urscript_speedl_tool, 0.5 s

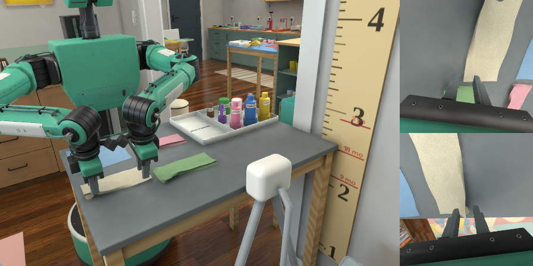R -315 441 660, -14 96 23, 49 27 -83, 27. L -189 440 729, -14 96 23, -50 -27 83, 27. Base. Camera 489, -2 41 91, 100 5 0

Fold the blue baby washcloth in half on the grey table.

speedl(in_tool([-0.002, -0.103, -0.004, -0.19, 0.00, 0.00]), a=5) # right
rq_move(181) # right
speedl(in_tool([0.001, 0.105, -0.006, 0.19, 0.00, 0.00]), a=5) # left
rq_move(188) # left
set_base([0.000, 0.000, 0.000])
